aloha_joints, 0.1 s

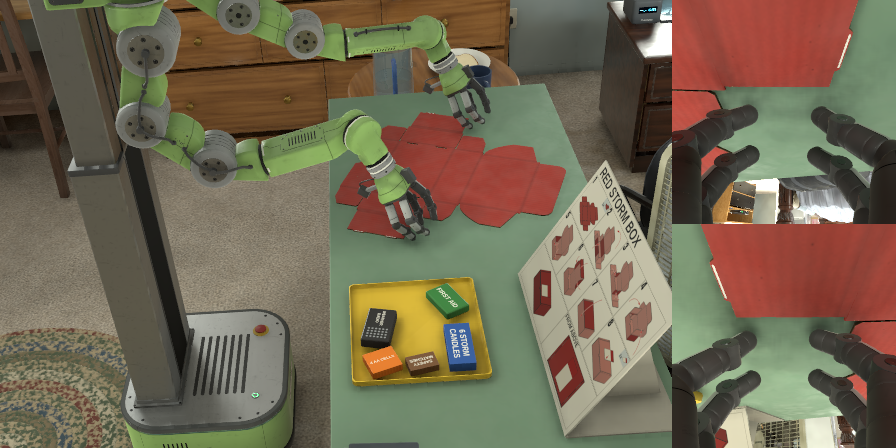R joints -2 -15 50 67 12 -87 -39, 594 -232 24, 49 -20 -85, 39 92 0, 39, tips 18 -28 146, 18 27 146, -18 28 147, -18 -28 147. L joints 6 48 0 43 38 -74 -102, 777 207 31, 48 -21 -85, 39 92 -1, 40, tips 18 28 147, 18 -28 147, -18 -28 147, -18 28 147. Torso joints 738. Base. Camera 477 -1773 1172, -4 81 -59, 100 -1 -8
[0.107, 0.832, -0.005, 0.743, 0.656, -1.293, -1.783, 0.32, 0.018, 0.028, 0.147, 0.018, -0.028, 0.147, -0.018, -0.028, 0.147, -0.018, 0.028, 0.147, -0.041, -0.263, 0.881, 1.178, 0.213, -1.526, -0.679, 0.31, 0.018, -0.028, 0.146, 0.018, 0.027, 0.146, -0.018, 0.028, 0.147, -0.018, -0.028, 0.147, 0.738, 0.000, 0.000, 0.000]

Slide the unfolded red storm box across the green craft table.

[0.105, 0.708, 0.051, 0.861, 0.647, -1.368, -1.696, 0.32, 0.018, 0.029, 0.147, 0.018, -0.028, 0.147, -0.018, -0.028, 0.147, -0.018, 0.028, 0.147, -0.017, -0.278, 0.904, 1.174, 0.287, -1.589, -0.742, 0.32, 0.018, -0.028, 0.147, 0.018, 0.028, 0.147, -0.018, 0.028, 0.147, -0.018, -0.028, 0.147, 0.738, 0.000, 0.000, 0.000]
